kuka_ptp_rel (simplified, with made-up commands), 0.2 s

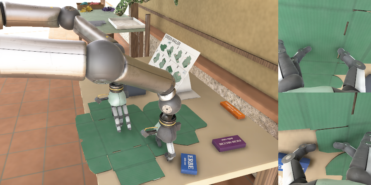R joints 86 15 -127 53 -52 22 47, 657 -182 1, 1 10 -99, 1 99 10, 43, tips 0 -31 127, 23 102 130, 0 30 130, -23 102 130. L joints 85 13 -109 78 -69 -1 65, 547 62 28, -1 0 -100, 0 100 0, 75, tips 0 47 145, 23 -103 129, 0 -45 147, -23 -103 129. Torso joints 750. Base. Camera 300 -792 631, 34 82 -47, 93 -38 1

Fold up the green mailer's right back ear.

R: PTP_REL {A1 0.00, A2 -0.16, A3 -0.08, A4 -0.31, A5 -0.07, A6 0.25, A7 -0.08}
R: GRIP(46.1)
R: SET_thumb({thumb_x 0.0, thumb_y -1.1, thumb_z 0.3})
R: SET_middle({middle_x 0.0, middle_y 1.0, middle_z 1.0})
L: PTP_REL {A1 -0.42, A2 -0.79, A3 -1.82, A4 -1.49, A5 1.87, A6 0.59, A7 -0.44}
L: GRIP(75.3)
SET_torso({t1 -1.0})
